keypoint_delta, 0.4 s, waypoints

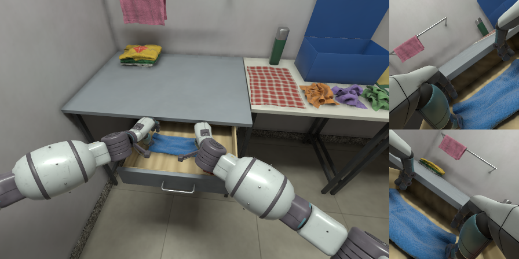R 27 635 576, 0 90 44, -2 -44 90, 40, tips 21 28 153, 30 88 155, 5 89 154. L -190 634 603, 11 90 43, -23 44 -86, 40, tips 21 -27 153, 30 -88 154, 6 -88 155. Base. Head 7 45. Camera 1356, 0 70 71, 100 0 0

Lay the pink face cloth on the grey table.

R498464479501498511501487515t500499500i500500500m500501500 L497464480502499510504488514t500500500i500500500m500500500
